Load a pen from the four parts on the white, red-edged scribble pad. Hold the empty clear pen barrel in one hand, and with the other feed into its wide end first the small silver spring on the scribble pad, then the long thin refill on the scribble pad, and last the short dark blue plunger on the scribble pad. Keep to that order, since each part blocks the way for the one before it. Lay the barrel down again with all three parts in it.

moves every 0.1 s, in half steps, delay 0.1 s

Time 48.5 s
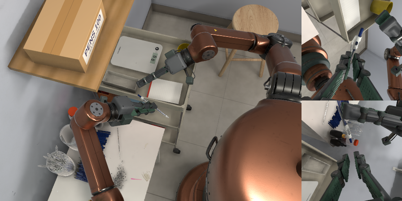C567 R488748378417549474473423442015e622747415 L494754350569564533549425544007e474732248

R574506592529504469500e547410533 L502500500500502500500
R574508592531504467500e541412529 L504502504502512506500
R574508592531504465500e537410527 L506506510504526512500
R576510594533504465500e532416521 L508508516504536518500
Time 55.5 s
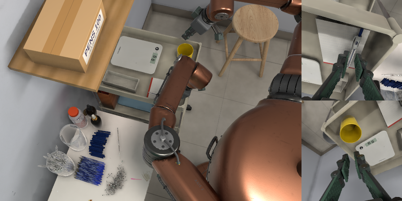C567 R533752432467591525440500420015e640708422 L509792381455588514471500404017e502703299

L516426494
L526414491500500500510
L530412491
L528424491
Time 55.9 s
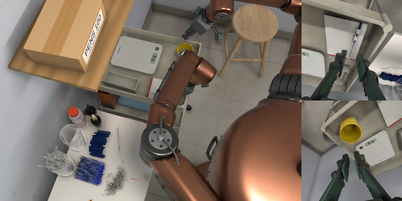C567 R533752432467591525440500420015e640708422 L511781380455588514471500404028e500698298

L522440494
L512460494e500484502
L508478496
L502490498
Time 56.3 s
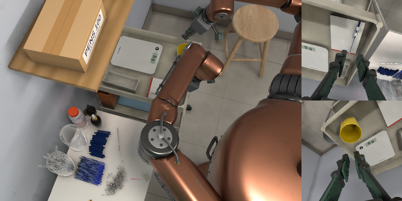C567 R533752432467591525440500420015e640708422 L515771379455588514471500404028e500691298

hold
hold
hold
hold
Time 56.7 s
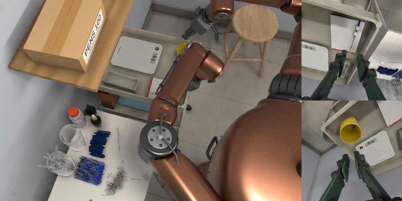C567 R533752432467591525440500420015e640708422 L515771379455588514471500404028e500691298

hold
hold
hold
hold
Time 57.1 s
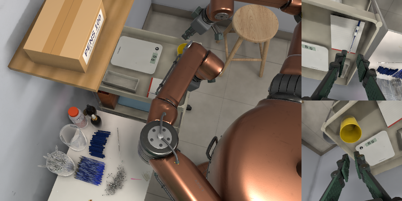C567 R533752432467591525440500420015e640708422 L515771379455588514471500404028e500691298

hold
hold
hold
hold
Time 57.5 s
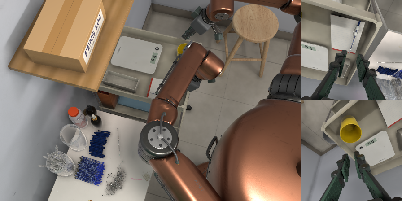C567 R533752432467591525440500420015e640708422 L515771379455588514471500404028e500691298

done
